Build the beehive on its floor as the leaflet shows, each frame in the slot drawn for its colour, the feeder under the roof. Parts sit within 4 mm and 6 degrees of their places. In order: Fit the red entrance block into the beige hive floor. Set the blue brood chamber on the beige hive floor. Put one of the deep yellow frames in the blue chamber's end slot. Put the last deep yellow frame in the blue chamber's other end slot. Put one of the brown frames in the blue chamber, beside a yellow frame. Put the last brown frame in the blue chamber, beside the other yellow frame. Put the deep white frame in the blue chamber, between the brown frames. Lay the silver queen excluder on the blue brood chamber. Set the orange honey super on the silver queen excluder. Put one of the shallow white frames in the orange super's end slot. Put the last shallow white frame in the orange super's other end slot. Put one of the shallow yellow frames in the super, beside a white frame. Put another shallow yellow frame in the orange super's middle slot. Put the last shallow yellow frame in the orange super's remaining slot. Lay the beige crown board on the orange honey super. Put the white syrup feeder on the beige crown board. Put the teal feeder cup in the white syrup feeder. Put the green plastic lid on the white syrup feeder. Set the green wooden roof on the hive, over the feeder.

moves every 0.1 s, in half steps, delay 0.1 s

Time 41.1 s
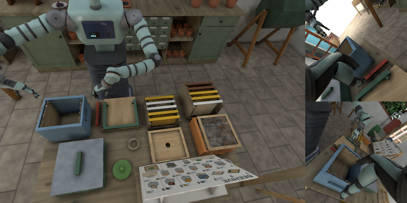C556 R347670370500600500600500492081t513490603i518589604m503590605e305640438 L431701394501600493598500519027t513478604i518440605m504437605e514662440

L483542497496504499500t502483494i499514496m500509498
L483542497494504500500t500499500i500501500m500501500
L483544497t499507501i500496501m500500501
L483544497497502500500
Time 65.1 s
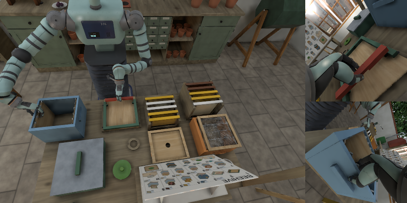C556 R345708360505595471599500515016t513525604i519553605m504554605e314663439 L456725408499600499486501599013t513474604i517448605m503448605e503702485

L501502504
hold
hold
hold
L500500506497502500500
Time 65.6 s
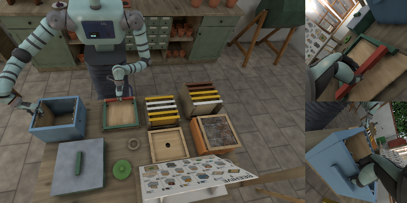C556 R345708360505595471599500515016t513525604i519553605m504554605e314663439 L457727409499600500485500599013t513474604i517448605m503448605e503702485

L500504508497504500500
L502506510499506501500
L502506510499504501500
L501508507499502501500
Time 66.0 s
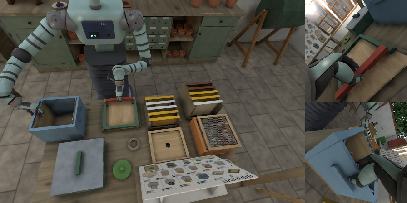C556 R345708360505595471599500515016t513525604i519553605m504554605e314663439 L456728410499600499488501599013t513474604i517448605m503448605e505701486

L500508503e511496494
L501508501
L503508503
L503508503
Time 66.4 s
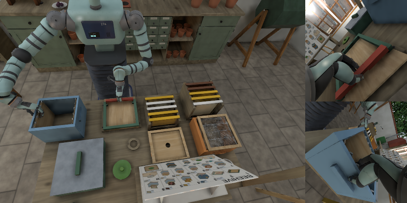C556 R345708360505595471599500515016t513525604i519553605m504554605e314663439 L456731410499600498489502599013t513474604i517448605m503448605e507701487

L503508503
L503508503t501483494
L500508503
L500506500
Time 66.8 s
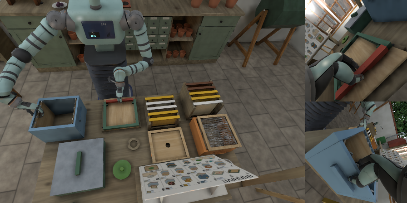C556 R345708360505595471599500515016t513525604i519553605m504554605e314663439 L456733410499600498489502599013t513474604i517448605m503448605e507701487

L501504496
L504502493
L503500494
hold
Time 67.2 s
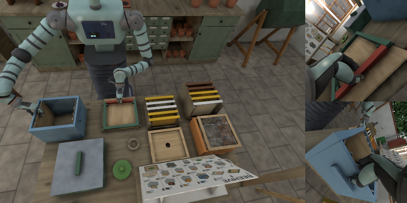C556 R345708360505595471599500515016t513525604i519553605m504554605e314663439 L456735409499600498489502599013t513474604i517449605m503448605e507701486

L501498501
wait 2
L503496503t500489497i500507498m500504499
Lt500498500i500501500m500501500
L501494501t500501500i500499500m500499500
Lt500501500i500499500m500498500
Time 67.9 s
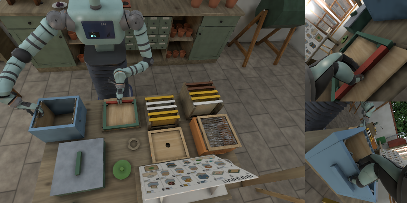C556 R345708360505595471599500515016t513525604i519553605m504554605e314663439 L457735408499600498489502599015t513475604i517448606m503448606e507701486

L501494501t500501500i500498500m500498500
L503490503t500502500i500497500m500497500
L501480504t500508500i500492500m500492500
L499470501500502500500t500511500i500489500m500489500
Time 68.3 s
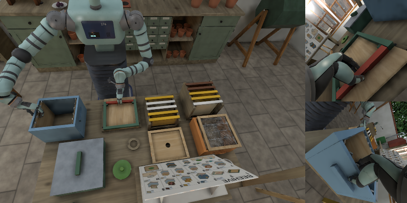C556 R345708360505595471599500515016t513525604i519553605m504554605e314663439 L457733408499600498489502599019t513477604i517445606m503445606e507701486

L490456496500508497500t500509500
L480446489500516494500
L464438479500524492500e481486442
L450430468500530489500
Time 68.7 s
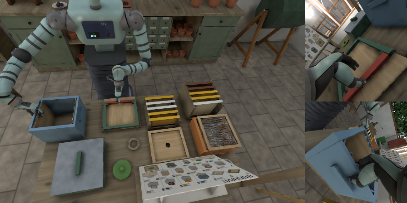C556 R345708360505595471599500515016t513525604i519553605m504554605e314663439 L453724406501600498497502600039t513486605i518435606m503435606e504699478

L443428464498534487500
L440428464498536487500
L439428463497536489500e464458417
L439428463496534487500e479440407
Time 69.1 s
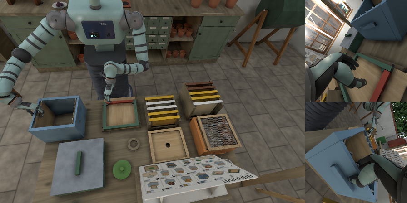C556 R345708360505595471599500515016t513525604i519553605m504554605e314663439 L440708398511599496523501597040t513487604i518435606m503435606e495693461

L439428463494534489500e482430410
L439428463494536489500e482418413
L437428464493536490500e479414421
L439428463494534492500e478410428
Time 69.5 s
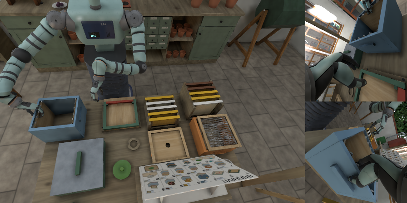C556 R345708360505595471599500515016t513525604i519553605m504554605e314663439 L428695389518598490546501589040t513487604i517435606m503435606e492680446

L442434465494534492500e475414439
L444440465491536492500e477414449
L449450467490536493500e476428465
L453460471490534493500
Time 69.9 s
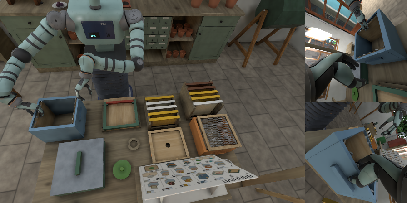C556 R345708360505595471599500515016t513525604i519553605m504554605e314663439 L413680379522595478570500571040t513487604i517435606m503435606e485657431

L457474475489534494500
L463488478489536494500
L469502481487536496500
L473516485487536496500
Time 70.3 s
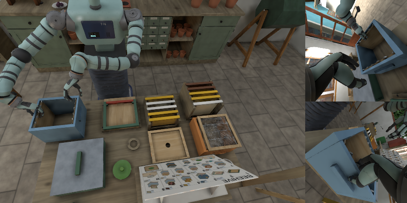C556 R345708360505595471599500515016t513525604i519553605m504554605e314663439 L403676373520592465587500550040t513487604i517435606m503435606e479652429

L481532487487534496500
L486544492487532499500
L491550497490530499500
L497550500490526499500
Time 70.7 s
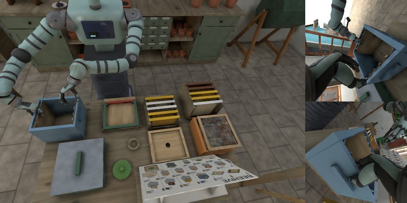C556 R345708360505595471599500515016t513525604i519553605m504554605e314663439 L398684369513587453596500526040t513487604i517435606m503435606e479656430

L501544501493518499500
L503536503496510499500
L501518504
L501504504
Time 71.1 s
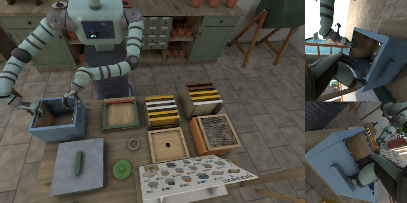C556 R345708360505595471599500515016t513525604i519553605m504554605e314663439 L398694369508585448599499515040t513487604i517435606m503435606e479660432

hold
hold
L503516503
L500536503500500503500
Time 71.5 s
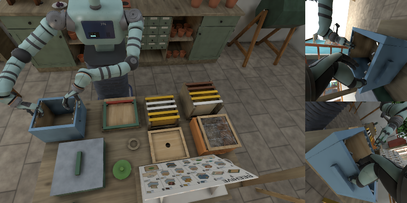C556 R345708360505595471599500515016t513525604i519553605m504554605e314663439 L398695369508585448599500515040t513487604i517435606m503435606e479661432

L500542503
L503542503
L503536503
L501526504
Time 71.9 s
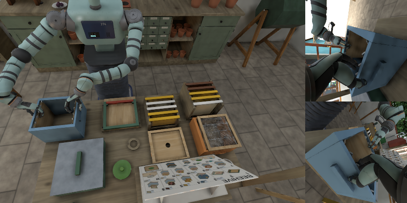C556 R345708360505595471599500515016t513525604i519553605m504554605e314663439 L398705369507585448599501515040t513487604i517435606m503435606e478665435

L503512506
hold
L503496503
hold
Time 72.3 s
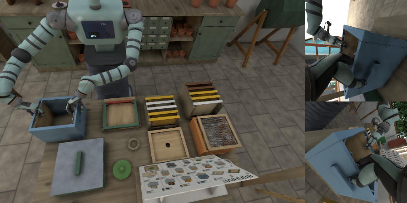C556 R345708360505595471599500515016t513525604i519553605m504554605e314663439 L398708369507585448599501515040t513487604i517435606m503435606e478666435

Lt500496500i500504500m501503500
Lt500491500i500509500m501509500
Lt500487500i500513500m500513500
Lt500488500i500512500m500513500
Lt500493500i500507500m500506500
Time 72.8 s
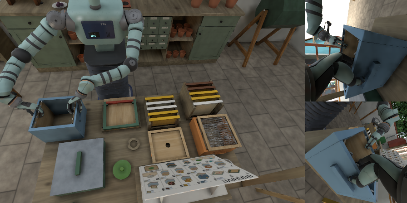C556 R345708360505595471599500515016t513525604i519553605m504554605e314663439 L397708369507585448599501515019t513477605i518445606m503445606e478666435

Lt500500499i500504499m500502499
Lt501485494i500512495m500506496
Lt503472488i499521491m500511494
R501490504 L503492503t505465482i499526487m501514493
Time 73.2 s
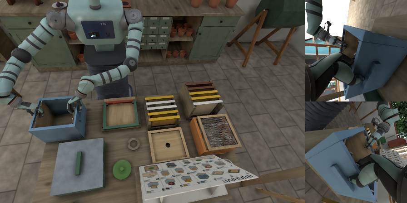C556 R345708360505595471599500515016t513526604i519553605m504554605e314663439 L397708369507585448599501515016t513475604i518447606m503446605e478666435

R501476504 L504478504t505464481i498527487m501515494
R504458504 L507460504t505463479i499528486m501515493
R520442508 L521442510t505463480
R540432514 L540434514t504464480
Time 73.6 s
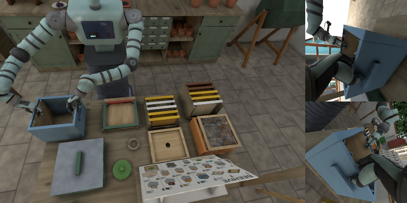C556 R345703360505596471599500515016t513526604i519553605m504554605e313662439 L398703369507585448599501515015t514474604i518447606m504446605e479665434

R564434518 L567436518500500500500t504466482i498526487m500514493
R587444520 L588440522t503468484i498525489m500513494
R598456523 L601454523t503470486i498524490
R602466524 L604466523t502471487i498523490m500512495
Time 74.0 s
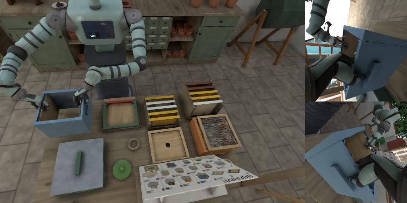C556 R361692363504595470599500515016t513526604i519553605m504554605e312658438 L413691372507585448599501515016t514475604i519447606m504446605e493662434

R604472526 L605474524t502472487i497522490
R602476527 L604476526t501474488
R604478526 L605480524t502475489i498521491m500511495
R604480526 L606482526t499475490i494520492m500510496
